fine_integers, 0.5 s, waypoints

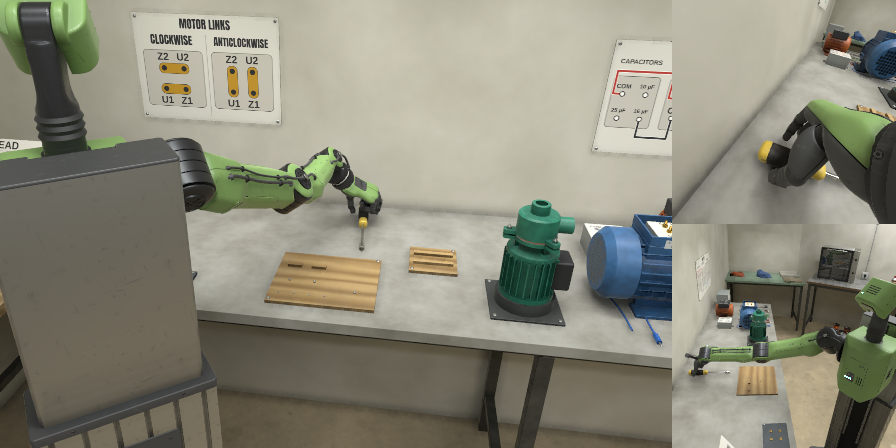R 430 -780 19, 31 -21 -93, -57 -82 0, 33, tips 15 13 124, 15 80 125, 7 43 72, -10 40 63. Base. Camera -865 62 767, 77 -44 -46, -49 -87 2
43044,-77952,1889,28420,-8846,5521,3324,1477,1310,12440,1525,7961,12546,652,4308,7195,-991,4012,6338,0,0,0

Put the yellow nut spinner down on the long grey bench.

42962,-77839,3113,28237,-9264,5485,3342,1482,1319,12438,1529,7960,12536,653,4387,7378,-990,4067,6528,1,0,0
